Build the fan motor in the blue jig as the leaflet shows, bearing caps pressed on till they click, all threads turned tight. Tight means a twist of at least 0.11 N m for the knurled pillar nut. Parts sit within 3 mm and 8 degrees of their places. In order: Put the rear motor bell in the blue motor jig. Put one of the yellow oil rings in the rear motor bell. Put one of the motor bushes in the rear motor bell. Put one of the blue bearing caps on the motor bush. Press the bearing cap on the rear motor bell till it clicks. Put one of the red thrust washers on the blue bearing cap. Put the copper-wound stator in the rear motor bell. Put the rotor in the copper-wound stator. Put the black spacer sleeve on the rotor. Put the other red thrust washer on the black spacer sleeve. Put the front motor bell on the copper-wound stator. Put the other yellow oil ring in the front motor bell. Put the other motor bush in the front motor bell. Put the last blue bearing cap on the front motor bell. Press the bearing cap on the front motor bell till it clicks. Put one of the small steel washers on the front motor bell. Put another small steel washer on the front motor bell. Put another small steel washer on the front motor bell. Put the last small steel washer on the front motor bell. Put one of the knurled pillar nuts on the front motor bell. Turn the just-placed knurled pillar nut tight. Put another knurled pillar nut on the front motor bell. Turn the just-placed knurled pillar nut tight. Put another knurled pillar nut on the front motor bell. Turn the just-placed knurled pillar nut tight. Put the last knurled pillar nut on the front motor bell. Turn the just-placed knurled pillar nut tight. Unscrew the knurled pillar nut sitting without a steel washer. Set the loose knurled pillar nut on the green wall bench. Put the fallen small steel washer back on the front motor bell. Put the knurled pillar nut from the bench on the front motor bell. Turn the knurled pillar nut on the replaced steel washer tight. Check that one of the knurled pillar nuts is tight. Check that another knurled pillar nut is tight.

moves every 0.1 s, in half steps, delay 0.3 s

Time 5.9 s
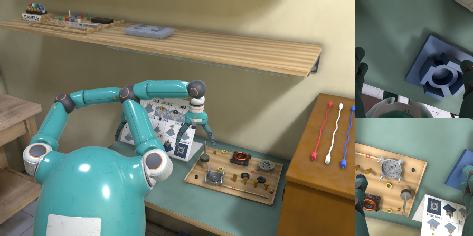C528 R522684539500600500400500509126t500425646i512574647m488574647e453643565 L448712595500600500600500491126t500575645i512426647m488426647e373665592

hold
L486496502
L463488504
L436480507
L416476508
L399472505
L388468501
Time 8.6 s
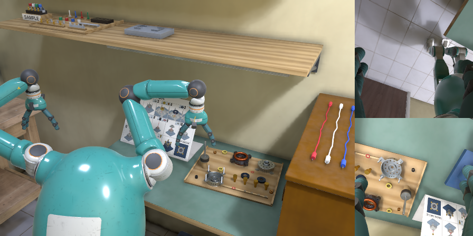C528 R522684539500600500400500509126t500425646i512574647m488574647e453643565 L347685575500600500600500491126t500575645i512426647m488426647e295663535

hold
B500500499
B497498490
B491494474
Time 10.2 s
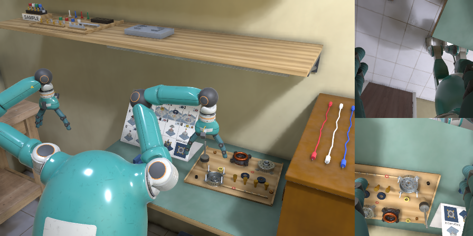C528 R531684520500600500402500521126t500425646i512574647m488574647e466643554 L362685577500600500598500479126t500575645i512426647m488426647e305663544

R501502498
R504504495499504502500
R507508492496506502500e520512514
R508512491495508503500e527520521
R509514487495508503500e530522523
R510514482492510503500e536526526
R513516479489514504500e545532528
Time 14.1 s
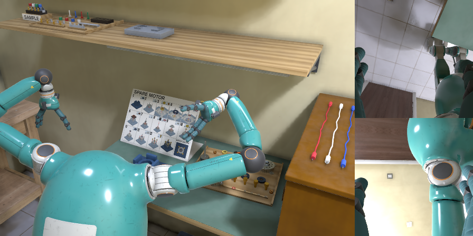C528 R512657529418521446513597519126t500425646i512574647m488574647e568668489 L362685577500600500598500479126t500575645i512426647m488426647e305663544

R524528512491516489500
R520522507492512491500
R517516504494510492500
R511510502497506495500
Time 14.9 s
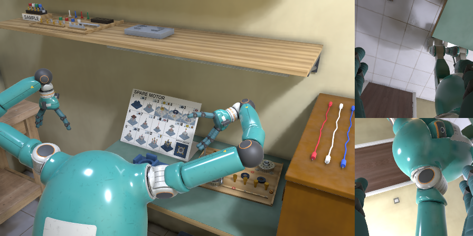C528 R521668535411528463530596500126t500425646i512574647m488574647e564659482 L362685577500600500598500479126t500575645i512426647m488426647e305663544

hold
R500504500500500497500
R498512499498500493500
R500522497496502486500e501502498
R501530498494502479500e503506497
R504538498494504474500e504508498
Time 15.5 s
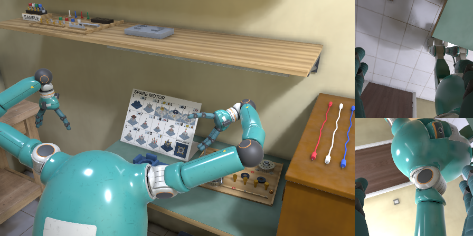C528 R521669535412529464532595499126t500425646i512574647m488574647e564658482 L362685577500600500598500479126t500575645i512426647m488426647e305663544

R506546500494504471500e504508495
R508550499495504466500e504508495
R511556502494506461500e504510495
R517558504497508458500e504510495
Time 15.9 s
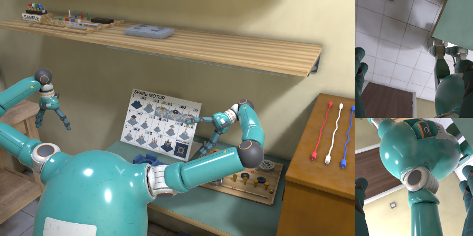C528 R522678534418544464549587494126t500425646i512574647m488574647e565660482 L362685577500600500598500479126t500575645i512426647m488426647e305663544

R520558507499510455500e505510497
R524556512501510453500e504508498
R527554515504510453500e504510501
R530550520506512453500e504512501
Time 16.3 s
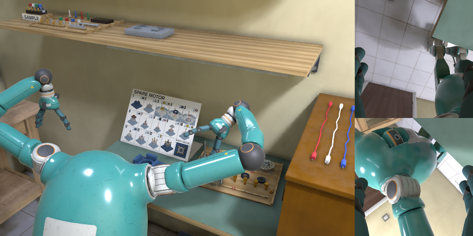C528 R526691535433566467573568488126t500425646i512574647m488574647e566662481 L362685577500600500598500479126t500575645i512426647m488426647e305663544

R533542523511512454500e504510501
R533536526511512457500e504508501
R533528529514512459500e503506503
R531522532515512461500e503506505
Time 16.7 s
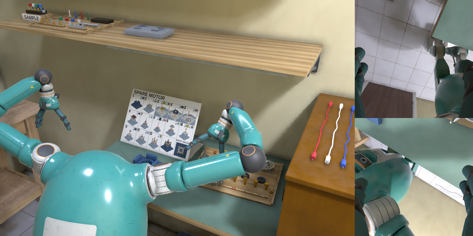C528 R533703539457587475590540484126t500425646i512574647m488574647e567664481 L362685577500600500598500479126t500575645i512426647m488426647e305663544

R528514532517510465500e503506505
R525508529516508472500
R523504525515508476500
R519502521513506479500
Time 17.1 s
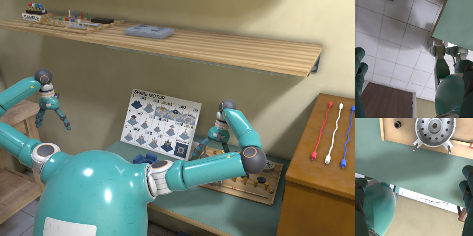C528 R540708546483598488597515479126t500425646i512574647m488574647e567666483 L362685577500600500598500479126t500575645i512426647m488426647e305663544

R514500517512504484500
R508500512508504488500
R503500505
R502500501501500498500
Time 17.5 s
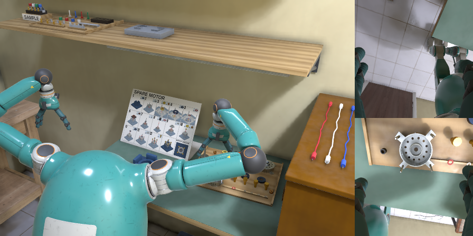C528 R545709551496600497597503476126t500425646i512574647m488574647e567666483 L362685577500600500598500479126t500575645i512426647m488426647e305663544

hold
hold
hold
E508491
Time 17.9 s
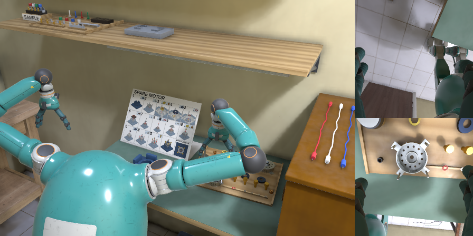C528 R545709552500600500597500475126t500425646i512574647m488574647e567665483 L362685577500600500598500479126t500575645i512426647m488426647e305663544

E522476
E533464
E530468
hold
hold
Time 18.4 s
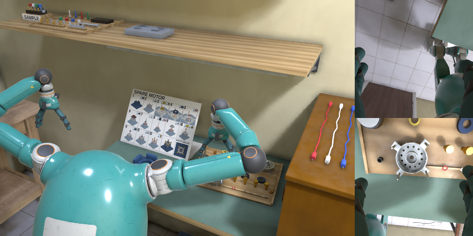C528 R545709552500600500597500475126t500425646i512574647m488574647e567665483 L362685577500600500598500479126t500575645i512426647m488426647e305663544

hold
hold
hold
hold
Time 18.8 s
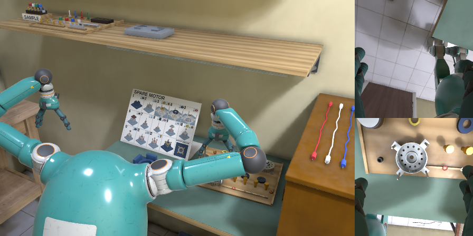C528 R545709552500600500597500475126t500425646i512574647m488574647e567665483 L362685577500600500598500479126t500575645i512426647m488426647e305663544

R499516501t500501500i500499500m500499500
R499534501t500510500i500490500m500490500
R500550500t500512500i500488500m500488500
R500554500t500511499i500489499m500489499
R500548500t500508499i500491499m500491499
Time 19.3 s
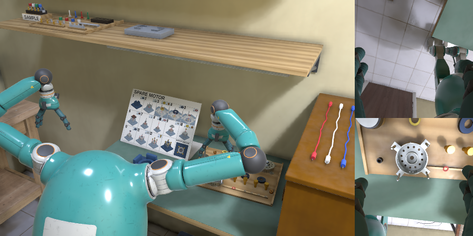C528 R545713552500600500597500475119t500431646i512567647m488567647e567666483 L362685577500600500598500479126t500575645i512426647m488426647e305663544

R500534500t500506500i500496500m500496500
R500518500t500500502i500496501m500496501
Rt500517502i500483501m500483501
Rt500501500i500499500m500499500
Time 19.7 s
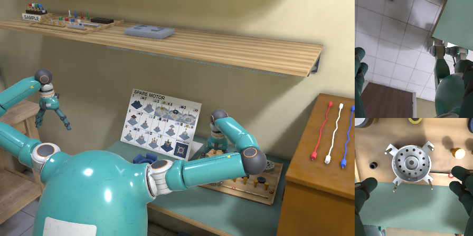C528 R545723552500600500597500475099t500442646i512557647m488557647e567666481 L362685577500600500598500479126t500575645i512426647m488426647e305663544

Rt500504499i500497500m500497500
R500502500t500493498i500508499m500508499
R496520501500496500500
R493540504500494500500t500497499
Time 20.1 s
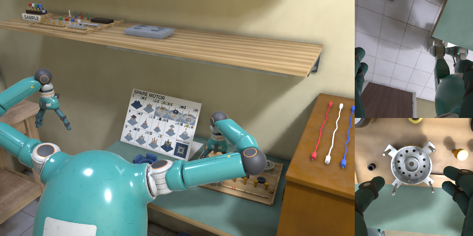C528 R545723552500600500597500475088t500447647i512551647m488551647e567666481 L362685577500600500598500479126t500575645i512426647m488426647e305663544

R496552504
R499552501
R500544500
R500530500
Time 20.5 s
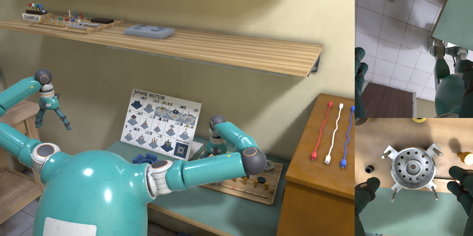C528 R544730553500600500597500477096t500443645i512556647m488556647e567666482 L362685577500600500598500479126t500575645i512426647m488426647e305663544

R500516500
hold
hold
Rt500507500i500496500m500496500
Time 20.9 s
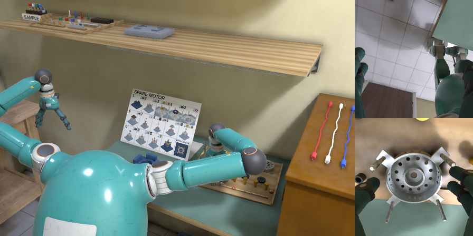C528 R544737553500600500597500477096t500443645i512556647m488556647e568667483 L362685577500600500598500479126t500575645i512426647m488426647e305663544

Rt500515500i500488500m500488500
Rt500513500i500488500m500488500
Rt500507500i500488500m500488500
Rt500494500i500501500m500501500
Rt500501500i500497500m500497500
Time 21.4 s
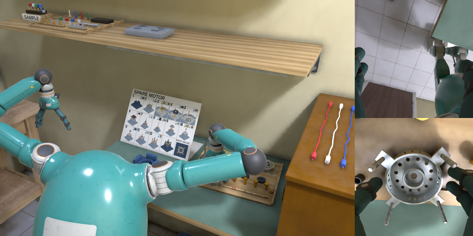C528 R544737553500600500597500477076t500454646i512547647m488547647e568667483 L362685577500600500598500479126t500575645i512426647m488426647e305663544

Rt500510500i500493500m500493500
Rt500514500i500489500m500489500
Rt500514499i500484499m500484499
Rt500517498
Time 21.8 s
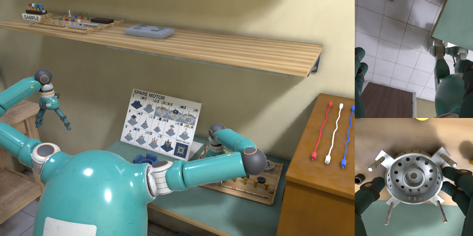C528 R544737553500600500597500477077t500452646i512545647m488545647e568667483 L362685577500600500598500479126t500575645i512426647m488426647e305663544

hold
hold
R496476501
R487452506
R466440516500504500500
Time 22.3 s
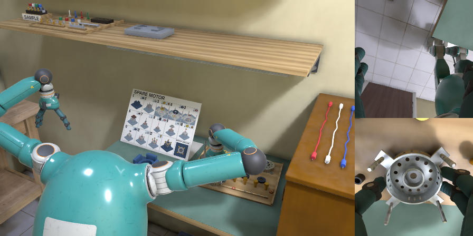C528 R544737553500600500597500477073t500453646i512543647m488543647e568667483 L362685577500600500598500479126t500575645i512426647m488426647e305663544

R444438528500506500500
R420442536500508500500
R407452540500508500500
R396464539500510500500e488496601
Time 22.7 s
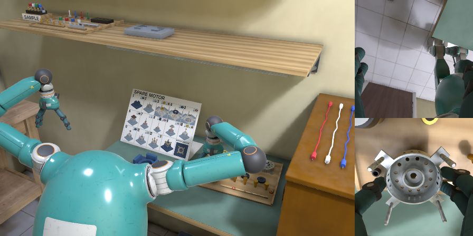C528 R535724557500600500597500474073t500453646i512543647m488543647e568667488 L362685577500600500598500479126t500575645i512426647m488426647e305663544

R390472536499510501500
R387476533500510500500
R386482529501510501500
R385488524501510501500
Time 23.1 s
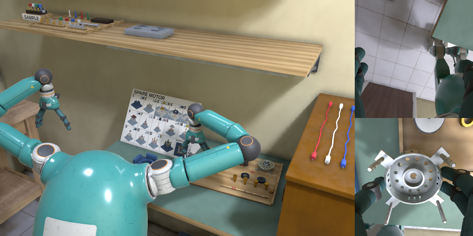C528 R516717564500600500595500468073t500453646i512543647m488543647e566667510 L362685577500600500598500479126t500575645i512426647m488426647e305663544

R386492519500512500500e442484597
R387496514500512500500e435482590
R392500510501510501500e430486581
R408506504501508501500e437490564
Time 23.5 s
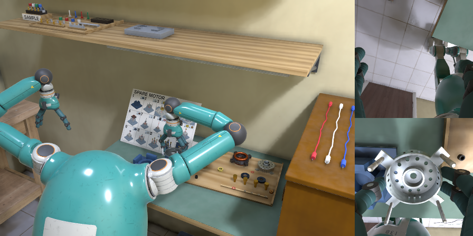C528 R488714570501600500592499460073t500453646i512543647m488543647e555665533 L362685577500600500598500479126t500575645i512426647m488426647e305663544

R422510502501506501500
R442514501501504501500
R462518499499504501500
R480512499
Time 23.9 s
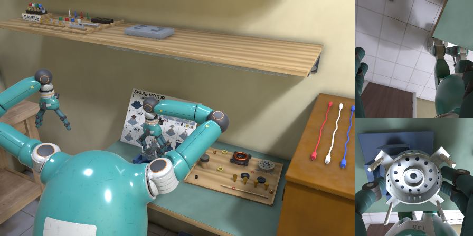C528 R469716571500600500589500455073t500453646i512543647m488543647e541662548 L362685577500600500598500479126t500575645i512426647m488426647e305663544

hold
hold
hold
R500502500
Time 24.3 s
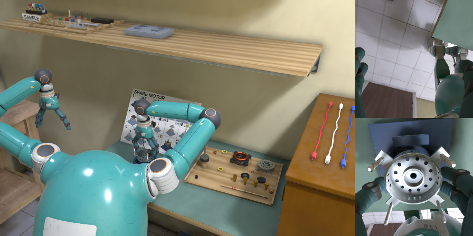C528 R465718571500600499588500453073t500453646i512543647m488543647e537663552 L362685577500600500598500479126t500575645i512426647m488426647e305663544

R499506501
R499510501
R500510500
R499510499
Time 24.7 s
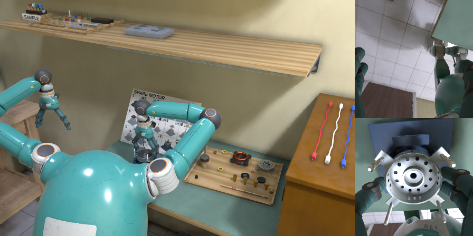C528 R465719571500600500589500454073t500453646i512543647m488543647e537664552 L362685577500600500598500479126t500575645i512426647m488426647e305663544

R499510499
R500510500
R500510500
R500510500
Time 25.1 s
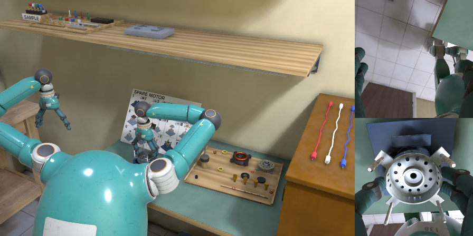C528 R465721571500600499589500454073t500453646i512543647m488543647e537665552 L362685577500600500598500479126t500575645i512426647m488426647e305663544

R500510500
R500510500t500509500i500493500m500493500
Rt500500501i500499500m500499500
Rt500499500i500501500m500501500
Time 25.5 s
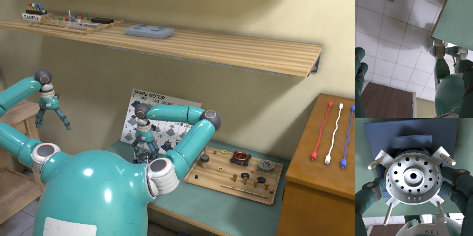C528 R465723571500600499589500454073t500453646i512543647m488543647e537666553 L362685577500600500598500479126t500575645i512426647m488426647e305663544

Rt500498500i500503500m500503500
Rt500497500i500504500m500504500
Rt500495500i500507500m500507500
R500500500t500497500
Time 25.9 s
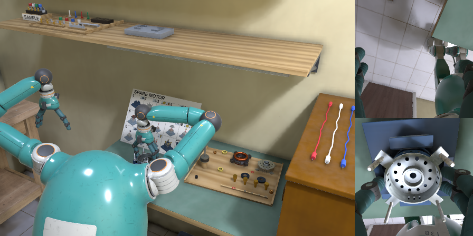C528 R465724571500600499589500454077t500451646i512545647m488545647e537667553 L362685577500600500598500479126t500575645i512426647m488426647e305663544

hold
hold
hold
hold
